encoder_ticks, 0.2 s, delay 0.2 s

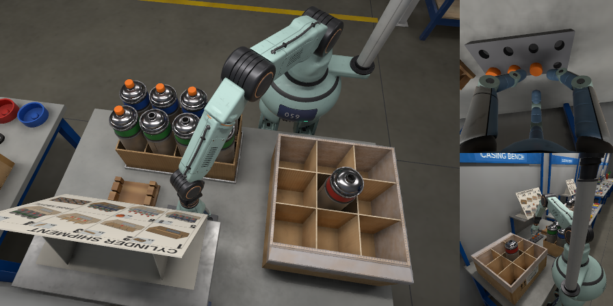R joints 32 65 73 15 31 -95, 557 -325 80, 19 0 -98, 63 77 12, 40, tips 0 -28 147, 24 14 147, -25 14 147. Torso joints 322. Base. Camera 792 -156 1083, -47 -7 -88, -16 99 0
2411,2791,2873,2223,2398,972,40,0,-28,147,24,14,147,-25,14,147,322,0,0,2048

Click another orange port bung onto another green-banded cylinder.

2407,2834,2827,2221,2399,977,40,0,-28,147,25,14,147,-25,14,147,322,0,0,2048
